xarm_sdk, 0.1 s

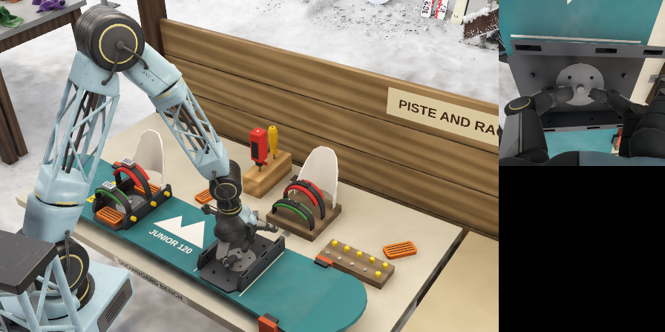R 445 -279 74, 9 -3 -100, 95 -29 9, 26, tips 0 -26 157, 30 124 157, 0 23 160, -30 124 157. Base. Camera -652 -810 1239, 75 33 -58, 36 -93 -6
arm.set_servo_cartesian([445.2, -279.1, 73.9, 174.7, 0.1, 73.0])
arm.set_gripper_position(143)
arm.move_thumb(0.0, -25.6, 157.5)
arm.move_index(30.3, 124.0, 157.0)
arm.move_middle(0.0, 23.2, 160.4)
arm.move_ring(-30.3, 124.1, 157.2)
base.move(0.0, 0.0, 0.0)

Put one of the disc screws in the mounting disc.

arm.set_servo_cartesian([445.3, -279.2, 95.8, 174.7, 0.1, 73.0])
arm.set_gripper_position(144)
arm.move_thumb(0.0, -25.5, 157.6)
arm.move_index(30.3, 124.9, 157.1)
arm.move_middle(0.0, 23.4, 160.3)
arm.move_ring(-30.3, 123.6, 157.6)
